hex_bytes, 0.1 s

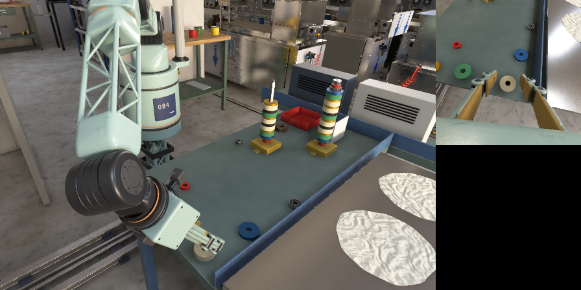R -25 543 473, 39 81 43, 73 1 -68, 71. Camera 609, 1 52 85, 100 -2 0

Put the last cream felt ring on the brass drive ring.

7FB808809800800800996
